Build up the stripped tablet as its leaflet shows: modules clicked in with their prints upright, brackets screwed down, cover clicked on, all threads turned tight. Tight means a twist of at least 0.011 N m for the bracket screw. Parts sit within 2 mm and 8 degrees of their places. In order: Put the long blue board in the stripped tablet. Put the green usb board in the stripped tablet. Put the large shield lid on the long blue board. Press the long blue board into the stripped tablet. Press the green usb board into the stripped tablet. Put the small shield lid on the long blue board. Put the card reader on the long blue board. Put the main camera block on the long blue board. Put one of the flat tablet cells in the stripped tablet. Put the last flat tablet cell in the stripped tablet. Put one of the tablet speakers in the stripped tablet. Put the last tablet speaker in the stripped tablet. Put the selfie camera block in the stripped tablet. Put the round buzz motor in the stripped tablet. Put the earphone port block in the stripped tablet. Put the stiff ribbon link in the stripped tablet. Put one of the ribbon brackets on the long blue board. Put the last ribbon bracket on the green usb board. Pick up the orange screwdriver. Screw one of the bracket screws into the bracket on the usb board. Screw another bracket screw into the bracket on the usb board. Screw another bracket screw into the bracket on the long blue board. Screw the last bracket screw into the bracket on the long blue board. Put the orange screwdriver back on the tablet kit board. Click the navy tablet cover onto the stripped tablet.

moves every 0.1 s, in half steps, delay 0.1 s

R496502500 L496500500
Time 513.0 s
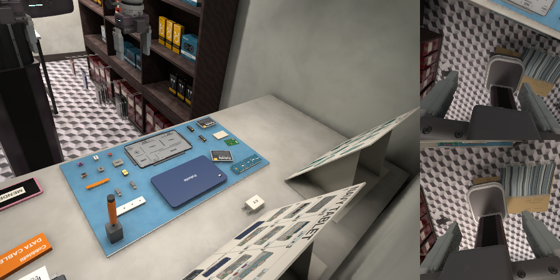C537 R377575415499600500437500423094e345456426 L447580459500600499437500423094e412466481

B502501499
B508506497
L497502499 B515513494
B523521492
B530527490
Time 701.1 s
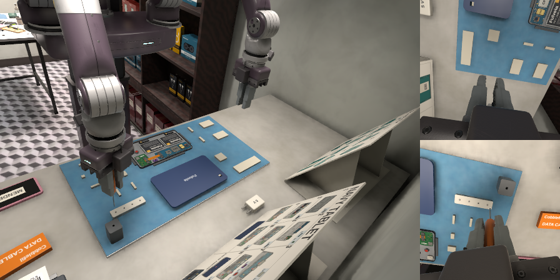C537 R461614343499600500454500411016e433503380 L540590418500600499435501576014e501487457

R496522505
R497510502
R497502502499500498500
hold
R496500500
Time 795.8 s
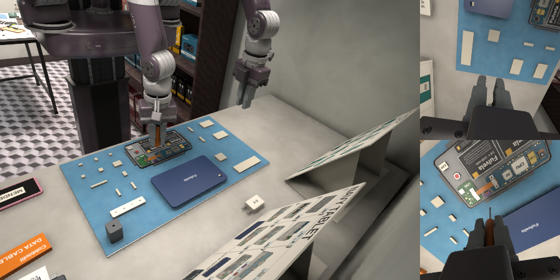C537 R478617393500600500591500541016e448496408 L540590418500600499435501576014e501487457

R507510548502412499500
R503518531502448499500
R499522513500482500500e525524503 Le516518495
R497514502
hold
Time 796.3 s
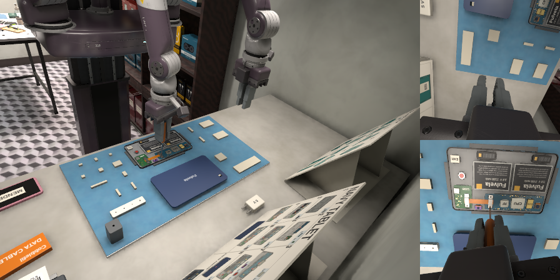C537 R480620402499600500559500581016e452498413 L540590418500600499435501576014e501488457

hold
hold
hold
hold
R498500501500502500500
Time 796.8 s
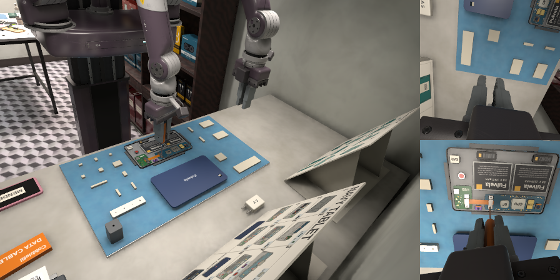C537 R480621402499600500559500581016e452498413 L540590418501600499435501576014e501488458

hold
R497502499502502499500
hold
hold
R496502500
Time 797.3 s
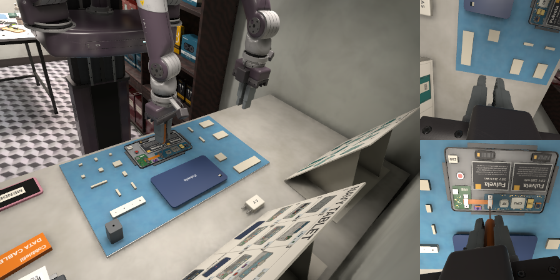C537 R480621401499600501560499580016e452499413 L540590418500600499435501576014e501488458

hold
R497504502
hold
R496502500
hold
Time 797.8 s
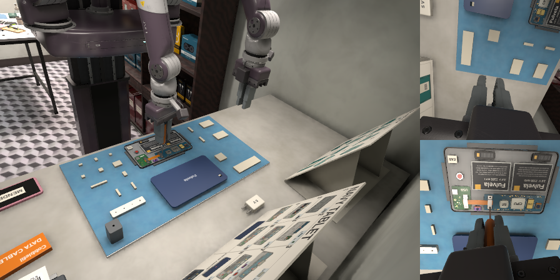C537 R480621402499600501560500580016e453499413 L540590418501600499435501576014e501488458

hold
hold
R496500500
R496498500
hold
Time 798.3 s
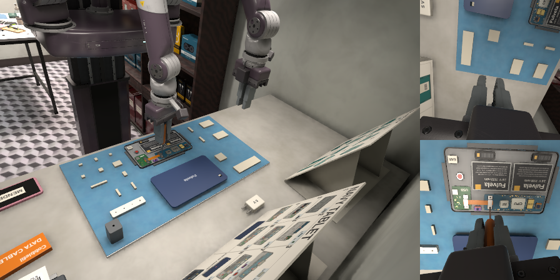C537 R480621402499600501560499580016e453499413 L540591418500600499435501576014e501488457

R497498499
hold
R496500500
R496502500
R496504500
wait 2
